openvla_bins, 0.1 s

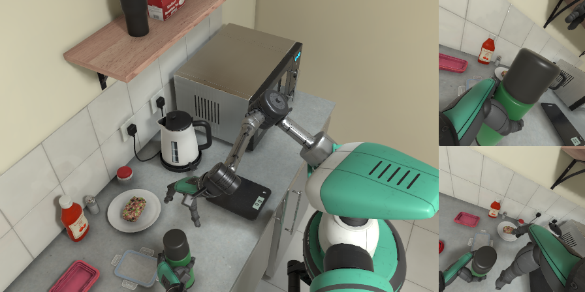R -103 181 1126, -15 77 62, -72 -51 47, 96, tips 15 -13 123, 24 105 124, 7 106 125, -10 40 66, -21 39 60. L -118 344 1261, 39 -29 87, 90 33 -30, 55, tips 16 -11 124, 21 -79 125, 4 -83 125, -12 -86 121, -27 -85 109. Camera 1280, -1 -70 -72

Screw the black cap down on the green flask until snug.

133 115 126 122 116 129 255 128 128 128 128 128 128 128 128 128 128 128 128 128 128 128 128 128 128 128 128 128 107 128 128 128 128 128 128 128 128 128 128 128 128 128 128 128
